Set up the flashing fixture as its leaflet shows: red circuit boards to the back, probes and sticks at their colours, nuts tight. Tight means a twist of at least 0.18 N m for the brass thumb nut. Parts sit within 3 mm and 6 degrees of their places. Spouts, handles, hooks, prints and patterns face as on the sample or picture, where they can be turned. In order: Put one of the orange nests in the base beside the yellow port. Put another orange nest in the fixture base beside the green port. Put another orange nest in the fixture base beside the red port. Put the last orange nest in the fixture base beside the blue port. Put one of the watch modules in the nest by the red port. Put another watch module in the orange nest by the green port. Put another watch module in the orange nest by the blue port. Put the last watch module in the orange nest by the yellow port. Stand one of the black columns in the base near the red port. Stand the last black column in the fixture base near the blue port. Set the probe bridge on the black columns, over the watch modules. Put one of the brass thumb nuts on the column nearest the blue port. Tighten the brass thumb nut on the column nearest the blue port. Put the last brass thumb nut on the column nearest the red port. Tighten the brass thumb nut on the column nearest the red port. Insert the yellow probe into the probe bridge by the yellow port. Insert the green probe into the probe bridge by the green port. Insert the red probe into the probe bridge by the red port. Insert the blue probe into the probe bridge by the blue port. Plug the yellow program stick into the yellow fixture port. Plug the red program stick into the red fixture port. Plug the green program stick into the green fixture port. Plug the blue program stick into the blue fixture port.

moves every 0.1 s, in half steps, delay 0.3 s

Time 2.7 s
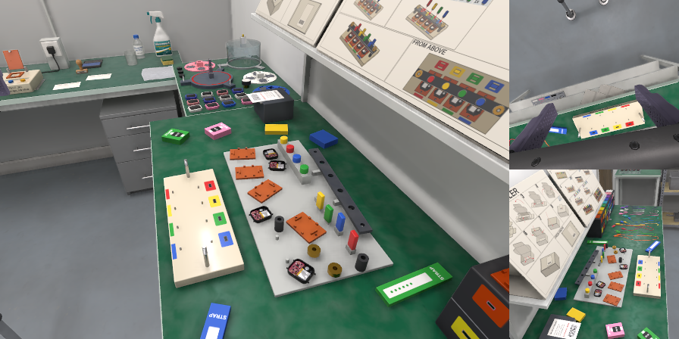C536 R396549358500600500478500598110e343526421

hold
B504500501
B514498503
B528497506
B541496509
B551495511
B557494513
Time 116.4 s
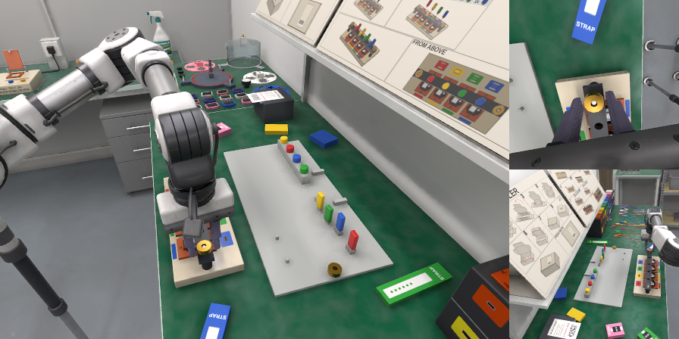C536 R475610341500600500417500444033e432547419

R500500500498388500500
R500500500498388500500e500502500
R500500500500388500500e502504500
R502500500500388500500e500496498
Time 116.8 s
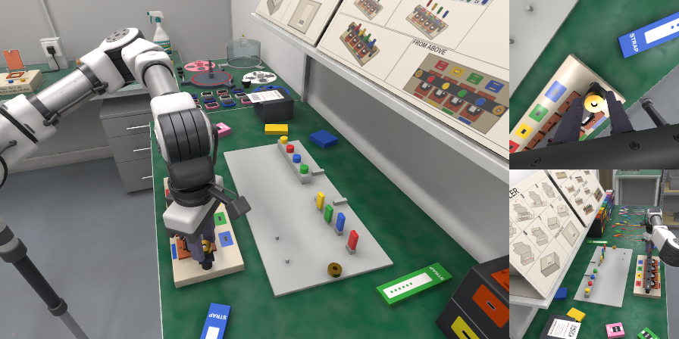C536 R475610341500600500487500401033e432547419

R500500500500386498500e500502500
R500500500500386498500
R500500500500388500500e502508502
R500500500500396500481
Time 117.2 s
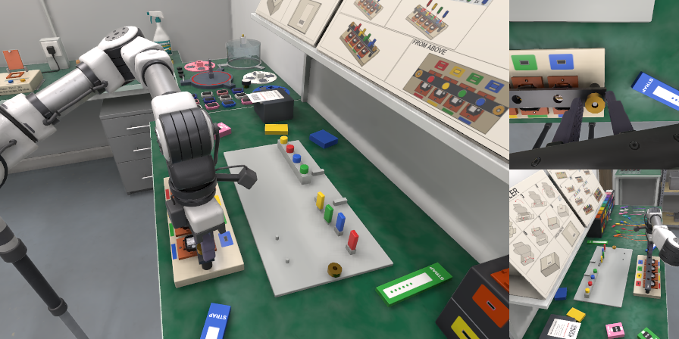C536 R475610341500600500566500425033e432547420

R500502500500434500500e500500500
R500500500500476500500
hold
hold
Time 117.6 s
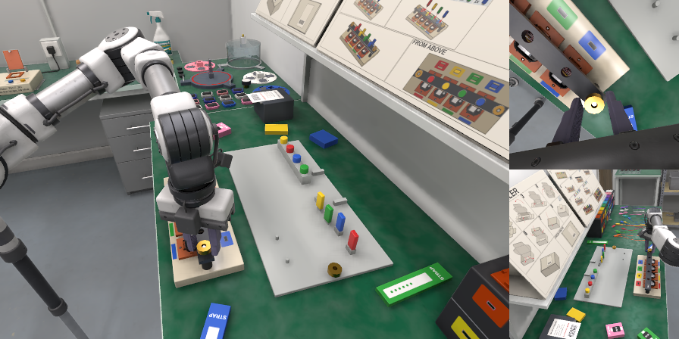C536 R475610341500600501599500485033e432547419

hold
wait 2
R500500500500546500500
R500500500500594500500
R500500500500612500500
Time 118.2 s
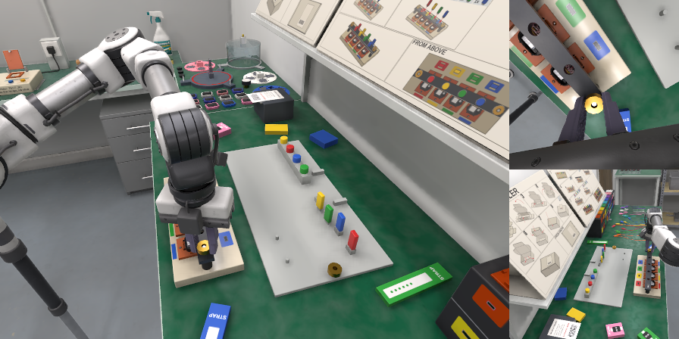C536 R475610341500600500599500486023e432547419

R498500500500612500500
R498500500500612500500e509536504
R498500500500612500500
R498500500500614500500
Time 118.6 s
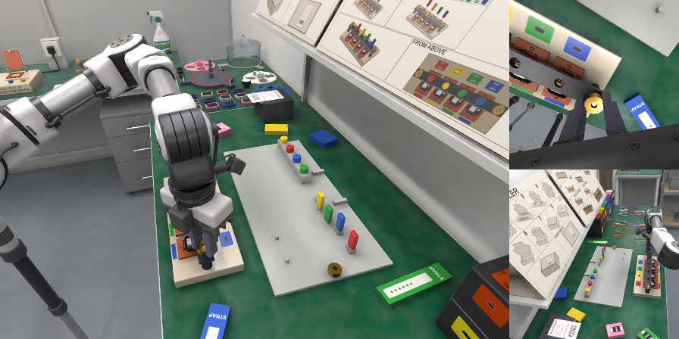C536 R475610341500600500570500429023e434553420

R498500500502614500500
R498500502502612498500
R498500502500612498500e504530503
R498500502502612500500
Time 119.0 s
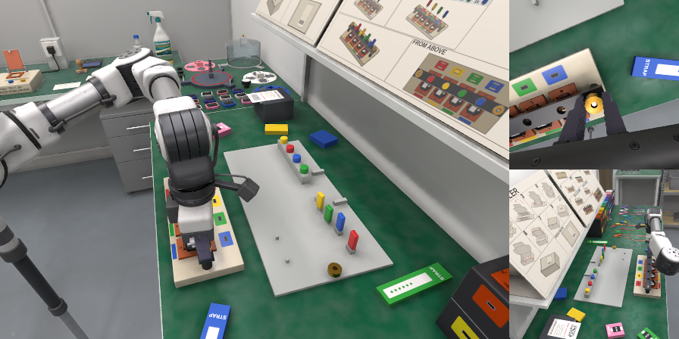C536 R475610341500600500493500400023e435559421

R498500502502612500500
R498500502502612500500
R498500502502614500500e500502502
R500500502502614500500e498490502
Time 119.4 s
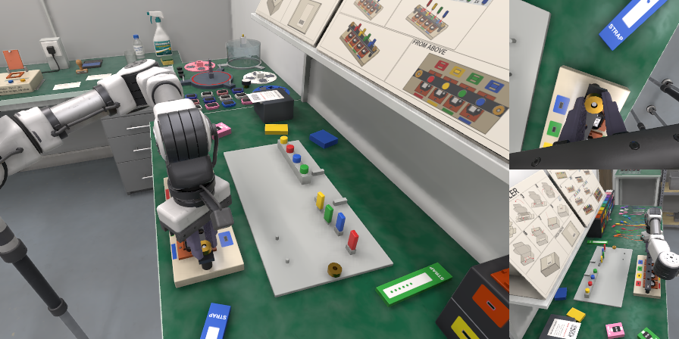C536 R475610341501600499421500439023e436565421

R500500502502612500500
R500500502500612498500
R500500502500612498500e498496502
R500500502502612498500e498484500
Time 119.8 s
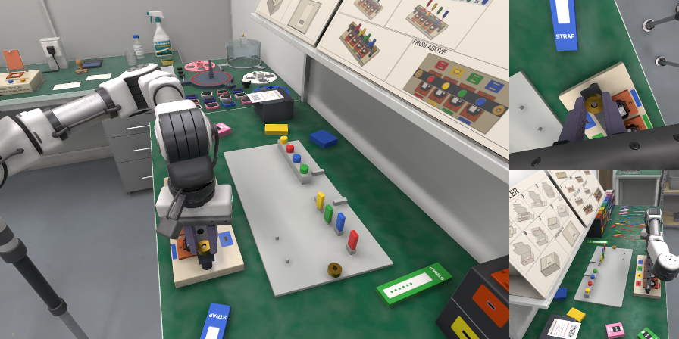C536 R475610341500600499402500519023e436566421

R500500502502612498500
R502500502500614498500
R502500502500614500500e500496498
R502500500502612498500e498482500
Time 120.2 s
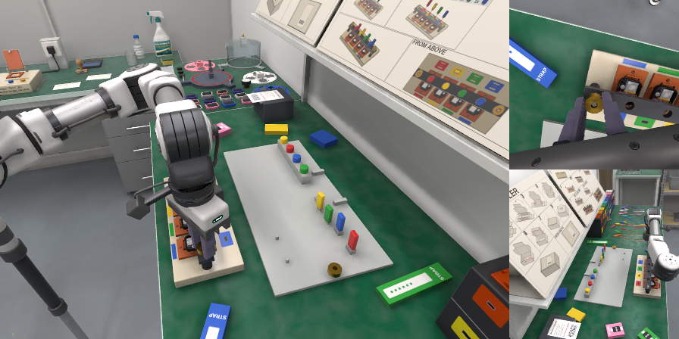C536 R475610341500600499449501586023e437566421

R502500500500612498500
R502500500500612500500
R500500500502606498510
R500500500500566498500
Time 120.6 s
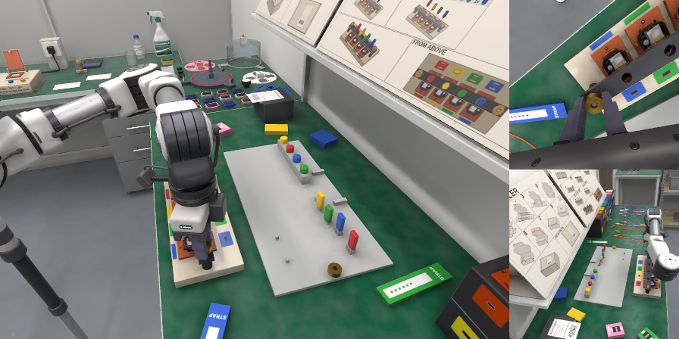C536 R475610341499600499530501595023e437566421

R500500500500524500500
hold
hold
hold
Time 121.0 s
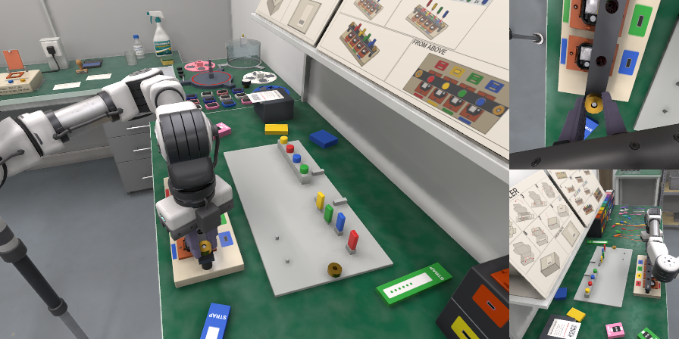C536 R475610341500600500579501561030e437568421

R500500500500452500500
R500500500500406500500
R500500500500388500500
R500500500500388500500
